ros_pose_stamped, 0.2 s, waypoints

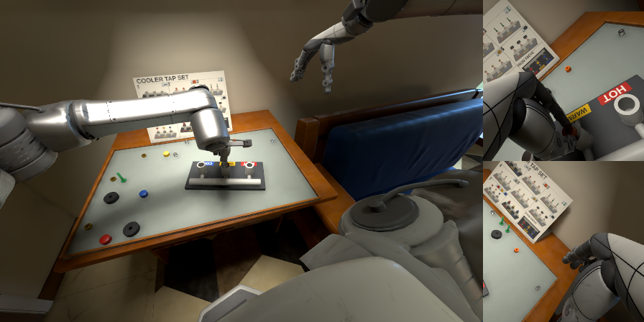R 467 -464 338, 0 0 -100, 100 0 0, 104, tips 9 -10 133, 25 112 135, 7 113 135, -11 113 131. L 520 -193 95, 0 0 -100, -91 42 0, 6, tips 16 -34 134, 18 -64 135, 7 -48 68, -11 -47 60. Base. Camera 126 -43 509, 62 -35 -70, -49 -87 0
right_pose: {position: {x: 0.4666, y: -0.4640, z: 0.3382}, orientation: {x: -0.707, y: -0.707, z: -0.001, w: 0.002}}
right_gripper: {position: 0.1037}
right_thumb: {thumb_x: 0.0088, thumb_y: -0.0099, thumb_z: 0.1331}
right_index: {index_x: 0.0249, index_y: 0.1122, index_z: 0.1349}
right_middle: {middle_x: 0.0065, middle_y: 0.1127, middle_z: 0.1354}
right_ring: {ring_x: -0.0114, ring_y: 0.1131, ring_z: 0.1314}
left_pose: {position: {x: 0.5197, y: -0.1929, z: 0.0954}, orientation: {x: 0.538, y: -0.843, z: 0.001, w: 0.000}}
left_gripper: {position: 0.0058}
left_thumb: {thumb_x: 0.0159, thumb_y: -0.0342, thumb_z: 0.1338}
left_index: {index_x: 0.0176, index_y: -0.0641, index_z: 0.1354}
left_middle: {middle_x: 0.0073, middle_y: -0.0483, middle_z: 0.0676}
left_ring: {ring_x: -0.0109, ring_y: -0.0468, ring_z: 0.0600}
base: {forward: 0.0000, left: 0.0000, turn_left: 0.000}

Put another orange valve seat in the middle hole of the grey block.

right_pose: {position: {x: 0.4667, y: -0.4639, z: 0.3382}, orientation: {x: -0.707, y: -0.707, z: -0.001, w: 0.002}}
left_pose: {position: {x: 0.5196, y: -0.1929, z: 0.0954}, orientation: {x: 0.538, y: -0.843, z: 0.001, w: 0.000}}
left_gripper: {position: 0.0000}
left_thumb: {thumb_x: 0.0164, thumb_y: -0.0372, thumb_z: 0.1333}
left_index: {index_x: 0.0181, index_y: -0.0611, index_z: 0.1349}
left_middle: {middle_x: 0.0073, middle_y: -0.0483, middle_z: 0.0675}
left_ring: {ring_x: -0.0109, ring_y: -0.0468, ring_z: 0.0599}
base: {forward: 0.0000, left: 0.0002, turn_left: 0.000}
